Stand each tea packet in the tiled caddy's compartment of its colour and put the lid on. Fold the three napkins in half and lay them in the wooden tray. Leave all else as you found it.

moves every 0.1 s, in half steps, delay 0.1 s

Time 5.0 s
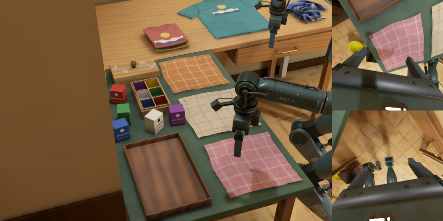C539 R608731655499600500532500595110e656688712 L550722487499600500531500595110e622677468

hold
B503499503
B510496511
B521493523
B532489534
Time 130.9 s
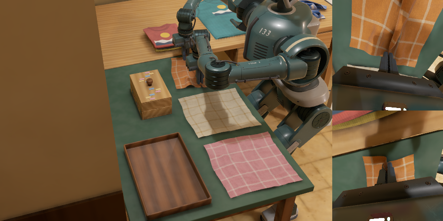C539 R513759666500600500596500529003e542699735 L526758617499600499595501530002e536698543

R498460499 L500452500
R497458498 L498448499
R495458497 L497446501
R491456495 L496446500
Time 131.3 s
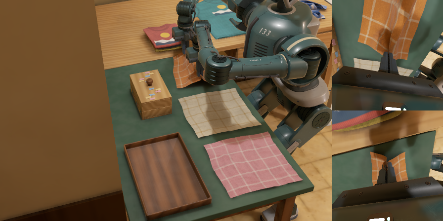C539 R513750666500600500596500529003e542698735 L526747617499600499595501530002e536692543

R489458495 L494448499
R487460494 L492450497
R487464494 L489454498e504470500
R489468495 L488460497
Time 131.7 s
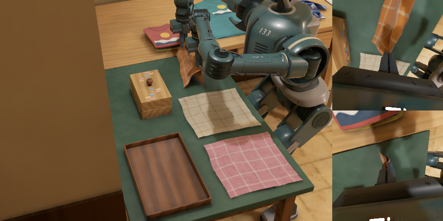C539 R511741665500600500596500529003e539696734 L525736617499600499595501530002e536687544

R489476498 L490470496
R490482496 L492476497
R492488497 L494484499
R497492498 L496490500
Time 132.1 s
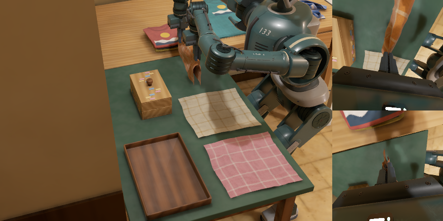C539 R508735664500600500596500529003e537695732 L522728616499600499595501530002e537682544

hold
hold
hold
hold
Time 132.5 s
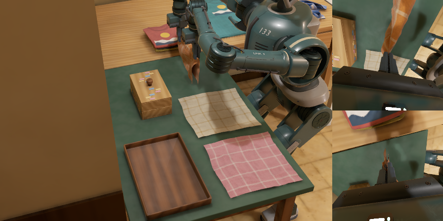C539 R508734664500600500596500529003e536695732 L522727616499600499595501530002e537682544

hold
hold
hold
hold
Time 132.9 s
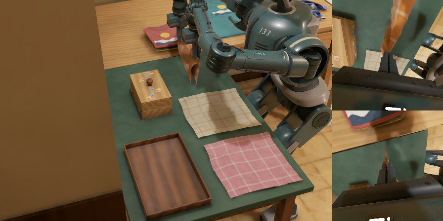C539 R508734664500600500596500529003e536695732 L522727616499600499595501530002e537682544

hold
hold
hold
hold
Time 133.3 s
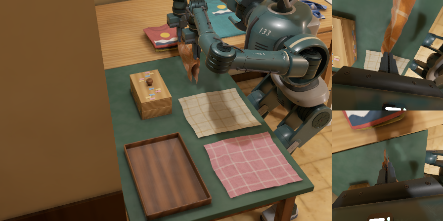C539 R508734664500600500596500529003e536695732 L522727616499600499595501530002e537682544

hold
hold
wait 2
B500503500
B500508500
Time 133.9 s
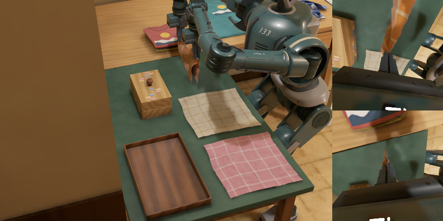C539 R508734664500600500596500529003e536695731 L522727616499600499595501530002e537682544

B500514500
B499520500
B499524500
B499528499
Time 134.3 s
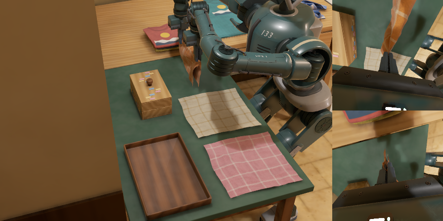C539 R510734658500600500596500529003e539695724 L524727609499600499595501530002e540682536

B499532499
B499534500
B499535500
B499535499
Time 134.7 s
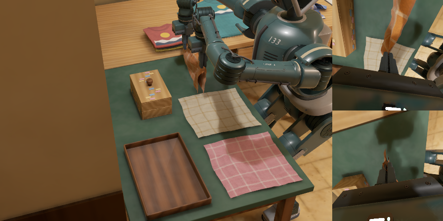C539 R515734644500600500596500529003e544695710 L529727596499600499595501530002e545682522

B499534499
B500532500
R499500502 B500531500
B499527500
